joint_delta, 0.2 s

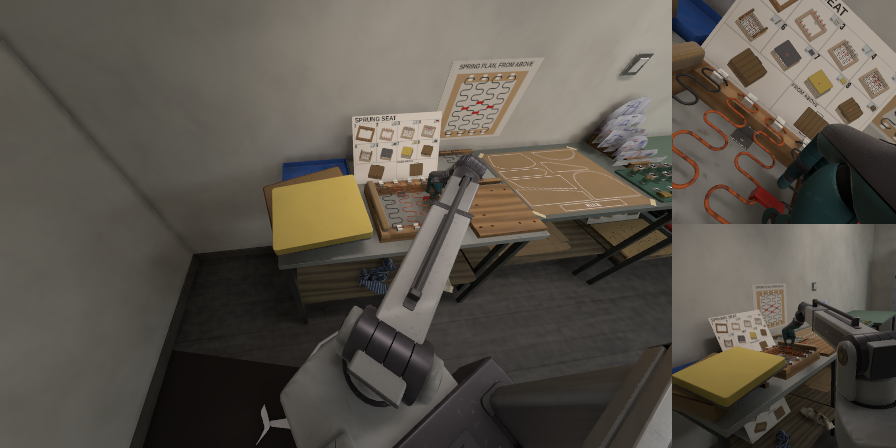R joints 64 96 104 24 -68 -43, 405 -556 895, 0 0 -100, 91 -42 0, 8, tips 15 29 122, 15 67 123, 7 37 87, -8 31 78, -18 32 70. Torso joints 533. Base. Camera 19 129 1509, 55 -34 -76, -52 -85 0

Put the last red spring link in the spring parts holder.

R500489498502511494500t500500500i500501500m500500500r500499499l500500500 B500500500
